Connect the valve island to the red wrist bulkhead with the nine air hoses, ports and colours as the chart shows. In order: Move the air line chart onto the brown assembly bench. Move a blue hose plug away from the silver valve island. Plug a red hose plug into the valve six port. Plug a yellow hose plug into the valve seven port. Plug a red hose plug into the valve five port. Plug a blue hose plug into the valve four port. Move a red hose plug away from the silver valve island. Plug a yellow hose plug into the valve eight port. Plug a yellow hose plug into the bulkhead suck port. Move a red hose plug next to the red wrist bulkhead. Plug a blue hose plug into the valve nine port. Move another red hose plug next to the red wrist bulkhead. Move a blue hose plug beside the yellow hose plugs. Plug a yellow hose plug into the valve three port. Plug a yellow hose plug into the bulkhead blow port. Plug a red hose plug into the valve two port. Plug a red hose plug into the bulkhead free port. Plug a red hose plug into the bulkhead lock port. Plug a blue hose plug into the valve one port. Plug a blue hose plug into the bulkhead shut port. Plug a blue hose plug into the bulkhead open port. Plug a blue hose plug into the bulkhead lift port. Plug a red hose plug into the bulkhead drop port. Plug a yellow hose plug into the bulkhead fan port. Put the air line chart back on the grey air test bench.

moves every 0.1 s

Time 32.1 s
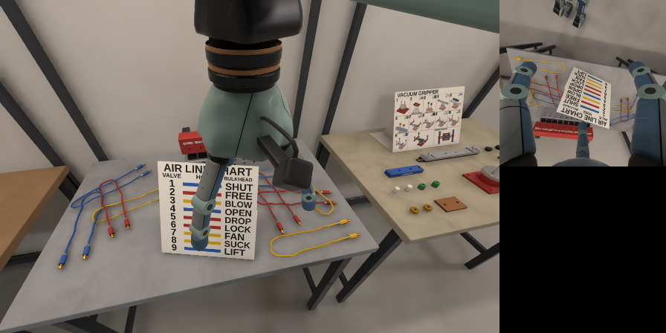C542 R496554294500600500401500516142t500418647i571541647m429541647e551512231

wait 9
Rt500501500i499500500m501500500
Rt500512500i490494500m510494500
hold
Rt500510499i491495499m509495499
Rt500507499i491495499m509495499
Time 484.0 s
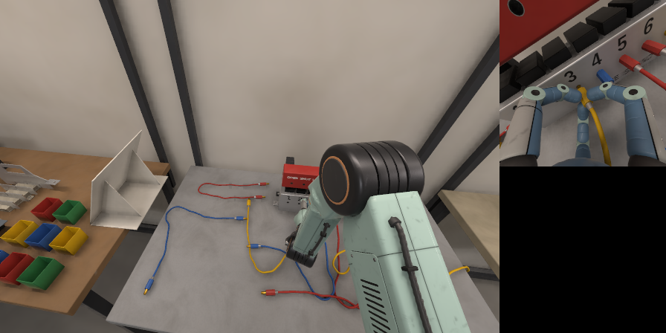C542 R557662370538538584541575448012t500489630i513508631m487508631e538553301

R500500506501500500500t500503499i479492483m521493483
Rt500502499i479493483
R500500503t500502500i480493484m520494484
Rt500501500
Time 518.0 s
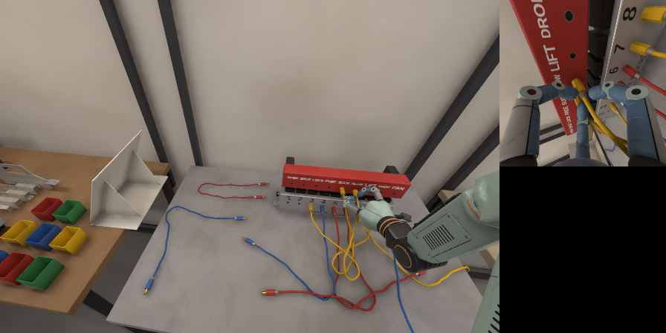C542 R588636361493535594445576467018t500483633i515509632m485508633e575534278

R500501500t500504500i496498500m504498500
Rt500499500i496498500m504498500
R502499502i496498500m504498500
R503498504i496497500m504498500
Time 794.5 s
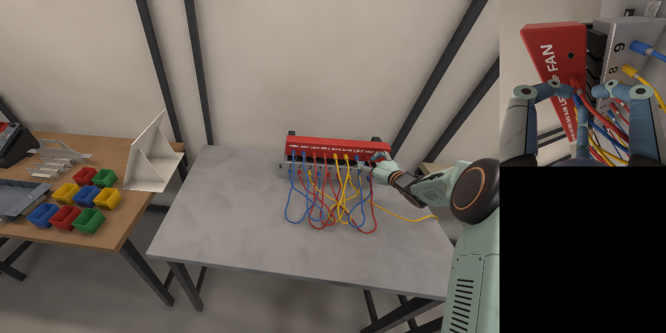C542 R619637407491534594444576467031t500477633i520511633m478513634e589558294

hold
Rm502501500
R499500497
R498500490m501500499
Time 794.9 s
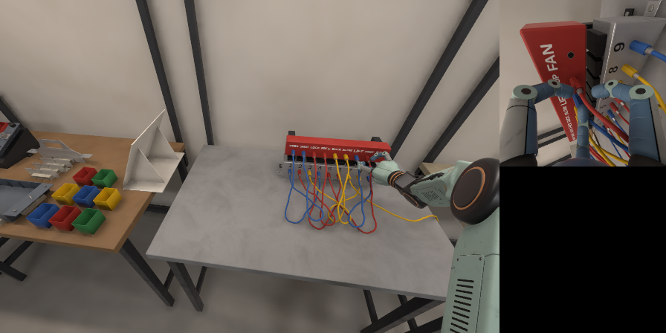C542 R619637407492534594444576467030t500477633i520511633m480512633e588558294

R498499482500500499500
R499498474
R501495469
R504489466m500499500
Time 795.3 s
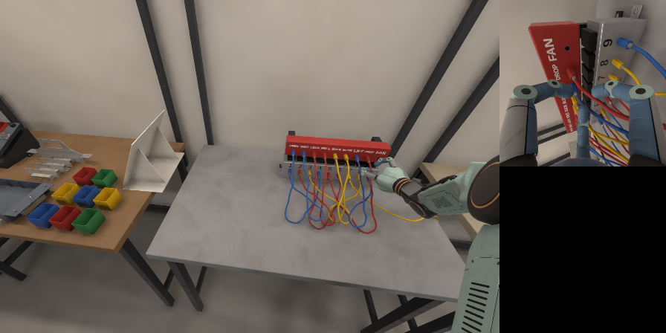C542 R618636396492534594445577467030t500477633i520511633m480512633e588551289

R508483469
R511480475
R510484484
R505492493
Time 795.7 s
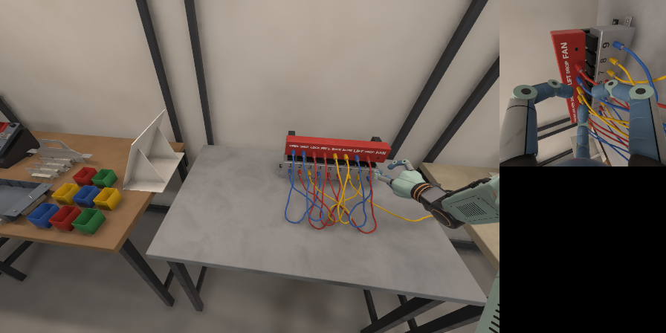C542 R622628385492534594445577467030t500477633i520511633m480512633e589543282

hold
hold
hold
hold
B501499500
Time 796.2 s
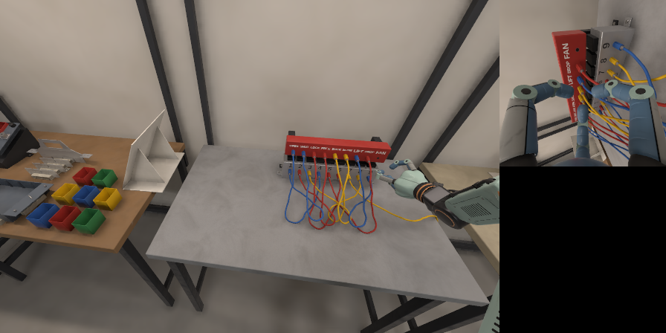C542 R623628384492534594445577467030t500477633i520511633m480512633e589543281

B503494500
B506488500
B508481500
B510476500
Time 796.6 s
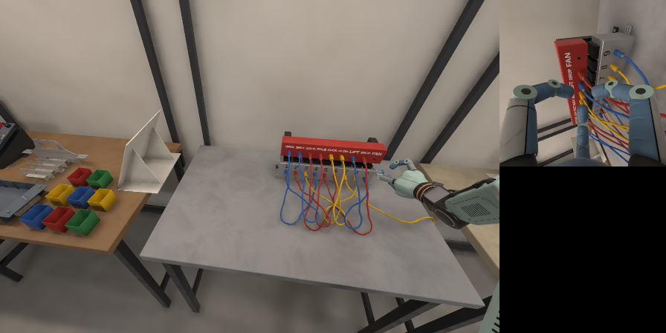C542 R623628384492534594445577467030t500477633i520511633m480512633e588543281

B513472500
B514468500
B515466500
B515466500
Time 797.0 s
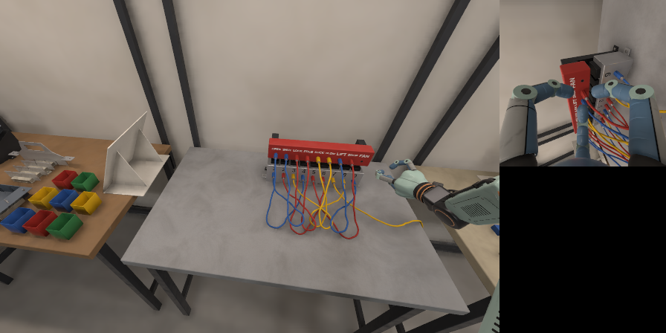C542 R622628384492534594445577467030t500477633i520511633m480512633e586543281

B515467500
B514469500
B513471500
B511475500
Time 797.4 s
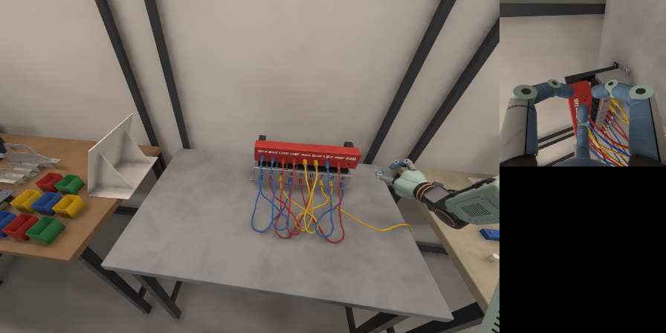C542 R622628384492534594445577467030t500477633i520511633m480512633e587543281

B508481500
B506486500
B503492500
R499500500
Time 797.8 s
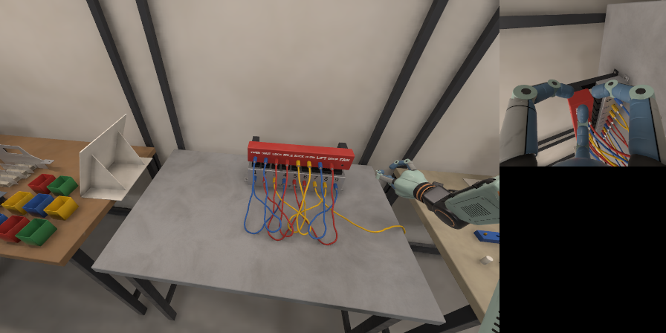C542 R622628384492534594445577467030t500477633i520511633m480512633e588543281

hold
hold
hold
hold
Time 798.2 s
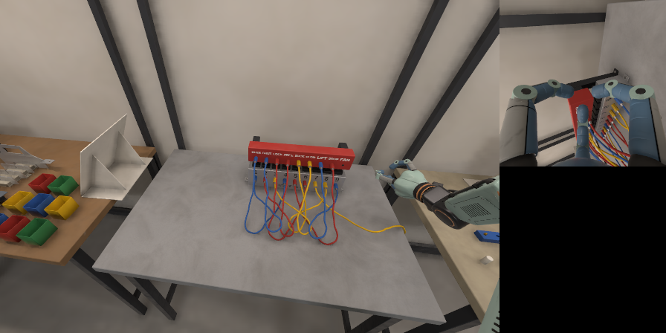C542 R622628384492534594445577467030t500477633i520511633m480512633e589543281

hold
hold
R503502495497505503500t500497500i503502500m497501500
R507504489494510506500
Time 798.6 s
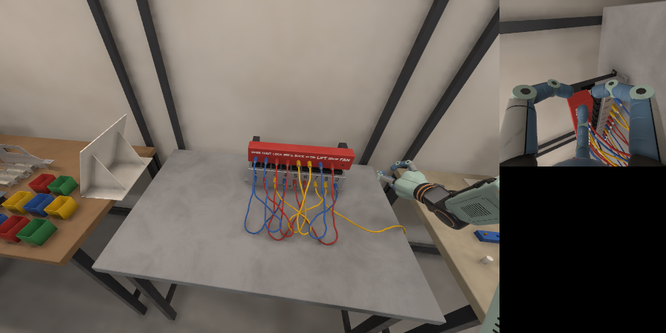C542 R624629383495537593441574468032t500476633i521512633m479512633e588542281

R509505485491516509500
R510507483489521511500m499501500
R510507483488523512500
R510506484489524513500
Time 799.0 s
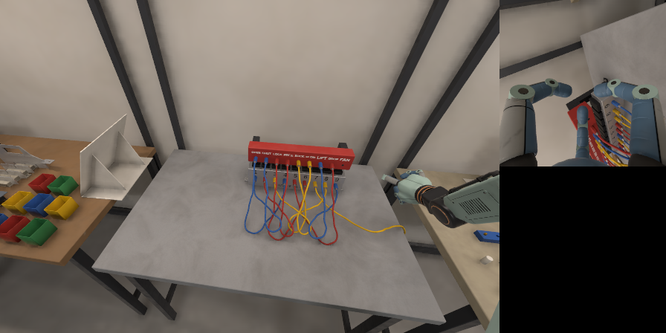C542 R629632375515552584421557479036t500474633i523513633m478513633e583536277

R509506486490524513500
R509507487490524513500
R508507488491525513500
R508507488492525514500
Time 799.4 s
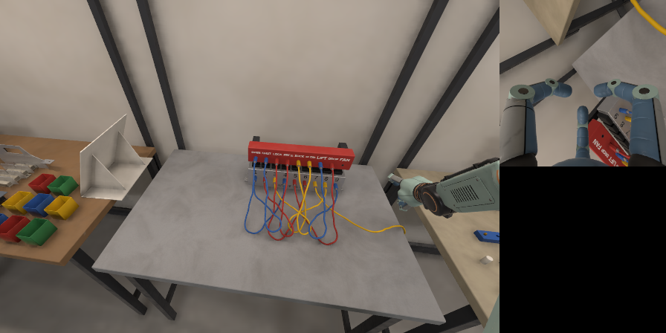C542 R633636369532567568408538506036t500474633i523513633m478513633e578533276

R507508489493524514500
R507508490493524513500
R507509491493525513500
R506510492494524513500
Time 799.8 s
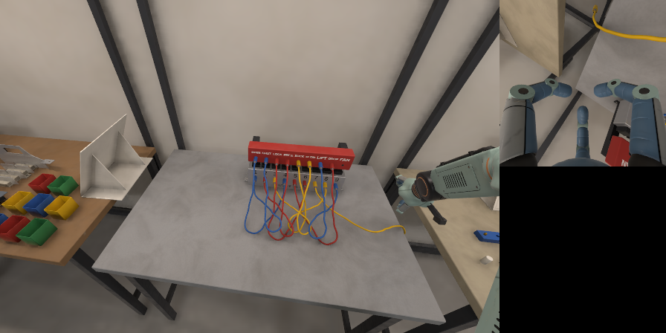C542 R636640363538579548410521537036t500474633i523513633m478513633e576534277

R506511492495524514500
R506511492495524514500
R505512493495524513500
R504513494495523514500
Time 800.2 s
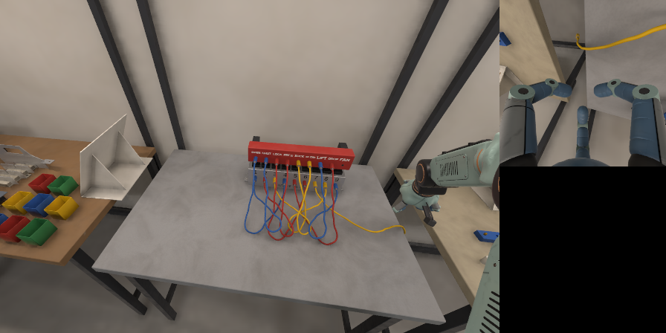C542 R637645360535589531423508564036t500474633i523513633m478513633e578538281

R505514494495523514500
R505515494495523514500
R504516494495524514500
R504516493495523514500
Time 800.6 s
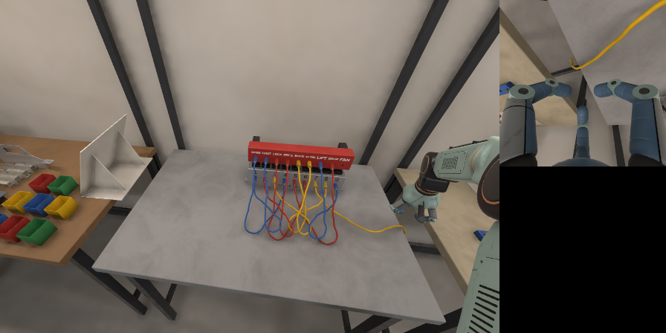C542 R639652356520597511454499589036t500474633i523513633m478513633e584545287

R505518494494522515500
R505520495495520514500
R503520497496517512500
R501516499497512509500
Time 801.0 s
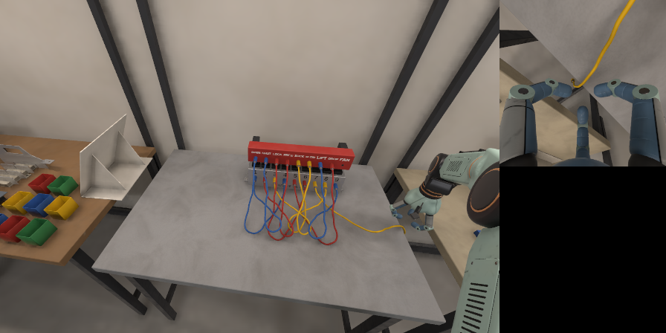C542 R640660354503600501481499598036t500474633i523513633m478513633e591556291

R500509500498506505500
hold
hold
R499503500500488500500
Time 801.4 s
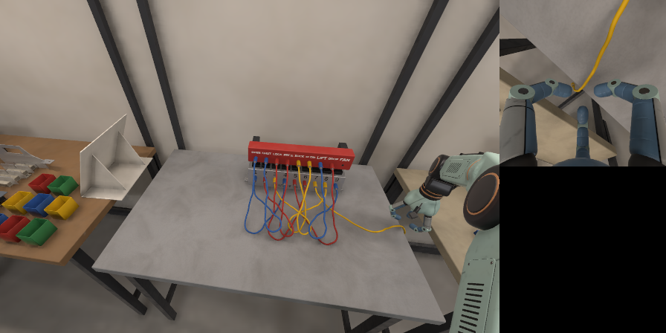C542 R640662354500600500482500598036t500474633i523513633m478513633e593560292

R497507500500476500500
R496508500500472499500
R496507500500472499500
R496507500500471500500
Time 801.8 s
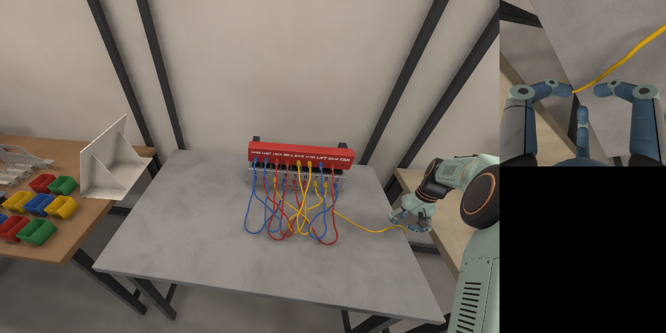C542 R638665354500600500448500585036t500474633i523513633m478513633e593560293

R496507500500472500500
R496508500500472500500
R496508500500472500500
R496508500500471499500
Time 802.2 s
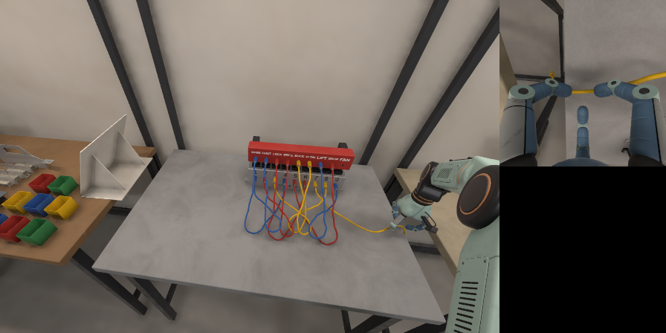C542 R636668354500600500414500551036t500474633i523513633m478513633e593561294

R496507500500474499500
R497504500500484500500
hold
hold
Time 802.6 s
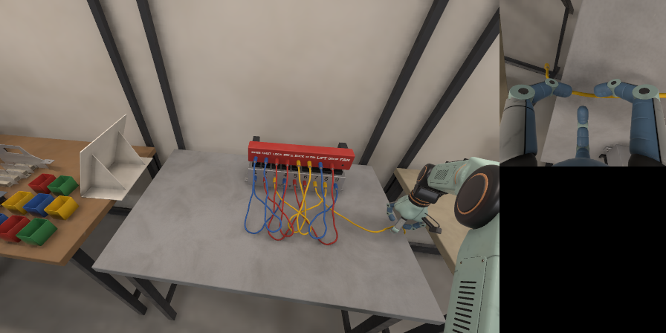C542 R635670354500600500405500533036t500474633i523513633m478513633e592562294

R504508499500503500500
R506515500500506500500
R505516500
R502513500
